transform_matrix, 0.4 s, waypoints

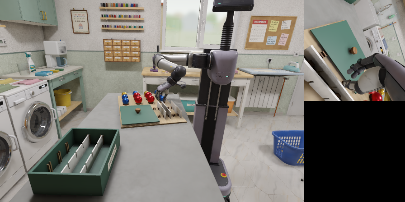R 315 -387 978, -19 -8 -98, 36 -93 1, 12, tips 12 27 105, 20 51 105, 5 52 106, -9 34 55. Base. Camera 1279 -300 1315, -93 -14 -34, -16 99 2
matrix: 0.911 0.365 -0.192 0.315 0.356 -0.931 -0.080 -0.387 -0.208 0.005 -0.978 0.978; gripper: 0.012; thumb: 0.012 0.027 0.105; index: 0.020 0.051 0.105; middle: 0.005 0.052 0.106; ring: -0.009 0.034 0.055
base: 0.000 0.000 0.000

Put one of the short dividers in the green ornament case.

matrix: 0.908 0.373 -0.191 0.315 0.364 -0.928 -0.081 -0.387 -0.207 0.004 -0.978 0.937; gripper: 0.006; thumb: 0.012 0.033 0.105; index: 0.020 0.046 0.105; middle: 0.005 0.047 0.106
